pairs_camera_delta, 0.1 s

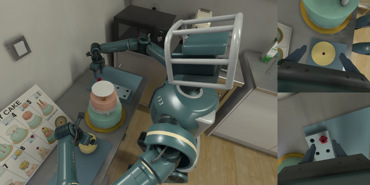R -286 -126 1068, -10 67 74, 38 -66 65, 55. L -266 228 757, 5 37 93, 91 36 -19, 110. Base. Camera 1642, 10 -68 -73

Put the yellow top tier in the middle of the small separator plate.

R: position x=-1 y=+1 z=+2 rotation rx=+0.3 ry=-0.2 rz=+0.1 | L: position x=+0 y=-1 z=+0 | base forward=+0 left=+0 turn_left=+0.0
